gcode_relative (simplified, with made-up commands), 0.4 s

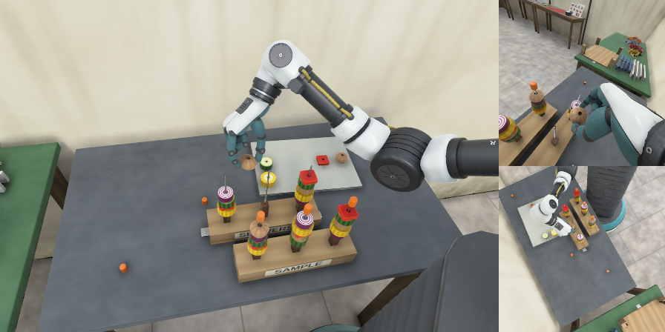R 549 -164 246, -29 25 -92, 60 80 3, 21, tips 15 21 124, 15 70 125, 6 44 65, -10 42 58, -22 41 52. Base. Camera 327 265 791, 29 -58 -76, -87 -48 4

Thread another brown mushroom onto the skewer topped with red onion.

G91 G1 X20.9 Y48.2 Z17.3 A-2.0 B-0.8 C1.2 S6.0
